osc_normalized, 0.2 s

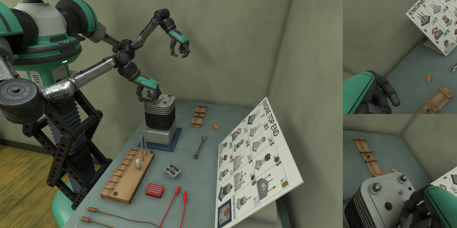R 441 29 209, 1 0 -100, 84 54 0, 5, tips 17 31 107, 19 59 107, 6 43 67, -10 40 60, -21 39 55. L 503 304 336, 0 0 -100, -98 18 0, 10, tips 18 -29 106, 18 -64 108, 7 -44 74, -10 -40 66, -22 -39 59. Base. Camera 747 -676 582, -25 83 -49, 96 28 -1

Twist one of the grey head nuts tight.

[0.000, 0.001, -0.009, 0.000, 0.000, 0.000, 0.90, 0.000, 0.000, 0.000, 0.000, 0.000, 0.000, 0.000, 0.000, 0.000, 0.000, 0.000, 0.000, 0.000, 0.000, 0.000, 0.000, 0.000, 0.000, 0.000, 0.000, 0.000, 0.79, 0.000, 0.000, 0.000, 0.000, 0.000, 0.000, 0.000, 0.000, 0.000, 0.000, 0.000, 0.000, 0.000, 0.000, 0.000, 0.000, 0.000, 0.000]
